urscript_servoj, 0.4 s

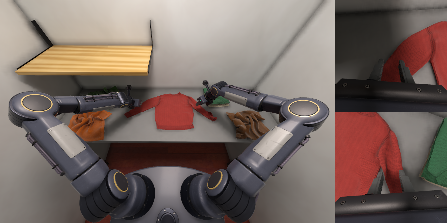R joints 38 46 49 91 -60 46 4, 590 -232 869, 36 19 -91, 46 -89 -1, 36. L joints 32 43 35 101 -93 23 52, 608 220 853, 61 -15 -78, -22 -98 1, 35. Torso joints 461. Base. Head 0 52. Camera 48 -1 1468, 61 0 -79, 0 -100 0
servoj([0.6587, 0.8081, 0.8582, 1.5850, -1.0437, 0.8002, 0.0654]) # right
rq_move(170) # right
servoj([0.5531, 0.7519, 0.6192, 1.7684, -1.6160, 0.3939, 0.9043]) # left
rq_move(175) # left
set_torso([0.461])
set_base([0.000, 0.000, 0.0000])
set_head([-0.0005, 0.9082])

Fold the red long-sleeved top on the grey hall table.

servoj([0.6546, 0.7181, 0.7972, 1.6559, -1.0221, 0.8217, 0.2595]) # right
servoj([0.5388, 0.6873, 0.5792, 1.8359, -1.6491, 0.5038, 1.1788]) # left
set_head([0.0023, 0.9064])
